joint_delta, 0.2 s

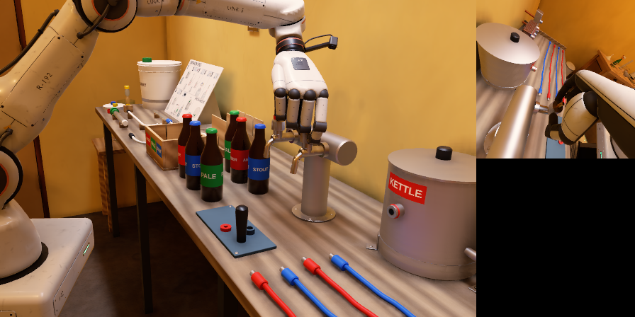R joints -29 33 65 -74 119 73, 657 177 214, 0 0 -100, 9 -100 0, 18, tips 24 38 155, 26 91 157, 9 64 89, -13 61 80, -31 59 72. Torso joints 412. Base. Camera 449 -704 467, 7 95 -31, 100 -6 1

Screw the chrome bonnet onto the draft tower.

R499418623567301475505t500497500i498507499m500497509r499498506l501498505 B500500500
